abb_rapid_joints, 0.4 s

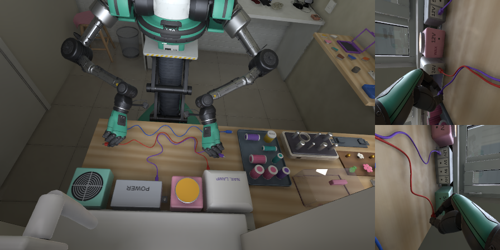R joints 43 43 -58 110 -1 -78 22, 545 -217 57, 26 -62 -74, 92 38 0, 0, tips 22 38 124, 16 58 125, 7 45 63, -10 42 57, -22 41 51. L joints 63 45 -78 103 9 -77 33, 574 224 59, 22 63 -74, -94 34 1, 0, tips 15 -37 123, 17 -57 125, 7 -45 63, -10 -41 57, -22 -41 52. Torso joints 229. Base. Camera 934 36 730, -59 7 -80, 0 100 9
T_ROB_R: MoveAbsJ [42.7,43.0,-57.7,110.2,-0.6,-78.5,21.8], vmax, fine, tool0;
T_ROB_R: g_MoveTo 0.0;
T_ROB_R: Set_thumb [22.2,38.4,124.1];
T_ROB_R: Set_index [15.8,58.0,125.4];
T_ROB_R: Set_middle [6.8,44.8,62.6];
T_ROB_R: Set_ring [-9.8,42.2,56.6];
T_ROB_R: Set_little [-21.9,41.1,51.4];
T_ROB_L: MoveAbsJ [62.6,44.7,-77.6,103.2,8.8,-77.3,33.0], vmax, fine, tool0;
T_ROB_L: g_MoveTo 0.0;
T_ROB_L: Set_thumb [14.9,-36.5,123.1];
T_ROB_L: Set_index [16.6,-56.8,124.9];
T_ROB_L: Set_middle [6.8,-44.7,63.2];
T_ROB_L: Set_ring [-9.7,-41.3,56.7];
T_ROB_L: Set_little [-21.7,-41.3,51.5];
Set_torso [229.4];
Set_base [0.0,0.0,0.0];

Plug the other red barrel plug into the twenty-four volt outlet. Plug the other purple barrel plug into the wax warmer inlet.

T_ROB_R: MoveAbsJ [45.7,45.7,-59.0,110.7,7.0,-66.2,11.7], vmax, fine, tool0;
T_ROB_R: g_MoveTo 0.1;
T_ROB_R: Set_thumb [19.9,69.6,109.0];
T_ROB_R: Set_index [22.1,26.6,109.2];
T_ROB_R: Set_middle [6.8,45.0,62.6];
T_ROB_R: Set_ring [-10.8,43.3,55.4];
T_ROB_R: Set_little [-21.6,41.2,51.2];
T_ROB_L: MoveAbsJ [64.9,47.3,-79.7,107.1,11.7,-65.0,23.8], vmax, fine, tool0;
T_ROB_L: Set_thumb [19.2,-65.9,109.1];
T_ROB_L: Set_index [22.1,-27.4,109.3];
T_ROB_L: Set_middle [6.8,-44.8,62.7];
T_ROB_L: Set_ring [-10.7,-42.3,55.7];
T_ROB_L: Set_little [-21.2,-40.6,52.1];
Set_torso [228.5];
Set_base [-0.1,0.0,0.0];
